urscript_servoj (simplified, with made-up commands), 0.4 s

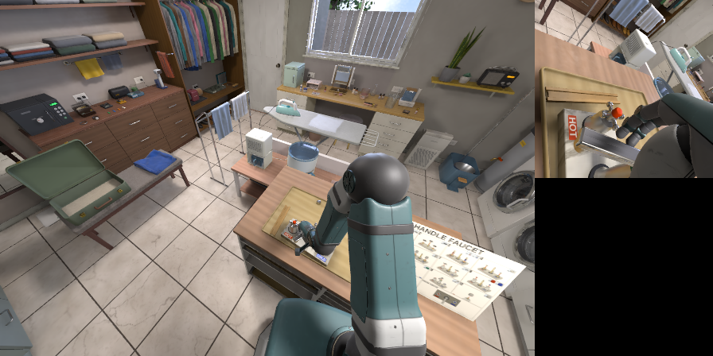R joints -22 39 140 -39 -8, 435 160 154, 8 -6 -100, 88 47 4, 60, tips 15 9 124, 24 84 125, 6 85 125. Torso joints 847. Base. Camera 17 199 941, 66 22 -71, 32 -95 0
servoj([-0.3771, 0.6773, 2.4460, -0.6748, -0.1388])
rq_move(95)
set_thumb([0.015, 0.009, 0.124])
set_index([0.024, 0.084, 0.125])
set_middle([0.006, 0.085, 0.125])
set_torso([0.847])
set_base([0.000, 0.000, 0.0000])

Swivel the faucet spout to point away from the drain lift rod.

servoj([-0.3720, 0.6665, 2.4946, -0.7086, -0.3069])
rq_move(96)
set_thumb([0.015, 0.008, 0.124])
set_index([0.024, 0.085, 0.125])
set_base([0.000, 0.000, -0.0001])
